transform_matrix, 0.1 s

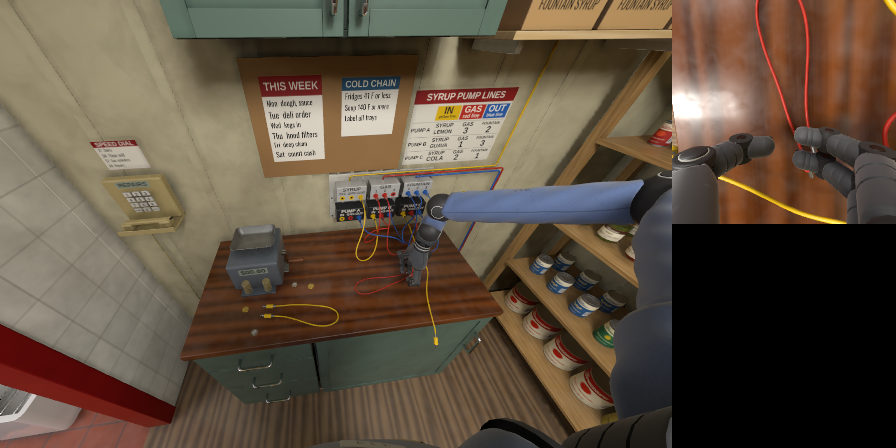R 666 -388 947, 1 10 -99, 99 -10 -1, 21, tips 0 -22 159, 15 21 160, -15 21 160. Base. Camera 141 -20 1733, 75 -10 -65, -13 -99 0
matrix: 0.104 0.995 0.005 0.666 0.989 -0.104 0.101 -0.388 0.101 -0.005 -0.995 0.947; gripper: 0.021; thumb: 0.000 -0.022 0.159; index: 0.015 0.021 0.160; middle: -0.015 0.021 0.160
base: 0.000 0.000 0.000

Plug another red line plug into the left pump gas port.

matrix: 0.101 0.995 0.009 0.666 0.990 -0.101 0.101 -0.389 0.102 -0.001 -0.995 0.945; middle: -0.015 0.022 0.160
